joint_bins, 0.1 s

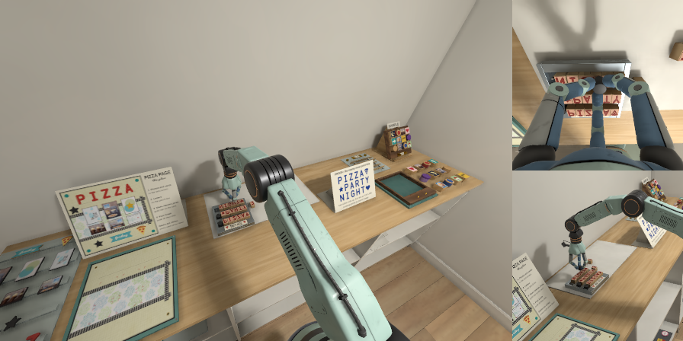R joints -5 57 55 0 62 127, 660 56 81, 0 0 -100, -54 -84 0, 16, tips 0 -12 146, 16 8 147, -15 9 146. Torso joints 311. Base. Camera 49 177 736, 73 -30 -62, -38 -93 0

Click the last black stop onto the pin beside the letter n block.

121 128 127 127 128 110 2 128 128 128 128 128 128 128 128 128 128 128 128 128
